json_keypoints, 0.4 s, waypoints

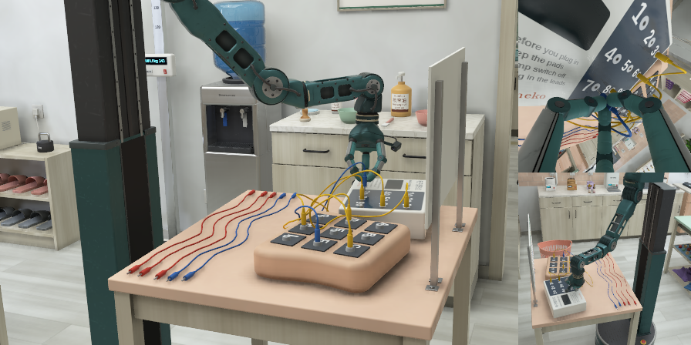R 494 180 112, 13 -66 -74, 19 -72 67, 4, tips 0 -6 147, 10 6 150, -10 6 150. Base. Camera 912 -1449 552, -39 89 -24, 92 39 -4
{"arm": {"points": [478.1, 258.8, 201.3, 491.6, 188.7, 104.1, 496.2, 171.7, 119.9], "thumb": [0.0, -6.4, 146.6], "index": [10.4, 6.0, 149.9], "middle": [-10.3, 6.0, 149.9]}, "base": [0.0, 0.0, 0.000]}

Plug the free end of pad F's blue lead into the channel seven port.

{"arm": {"points": [477.7, 258.7, 194.5, 491.9, 187.3, 98.6, 495.8, 172.9, 112.0], "thumb": [0.0, -6.3, 146.5], "index": [-1.1, -0.7, 143.1], "middle": [0.4, 0.1, 143.0]}}
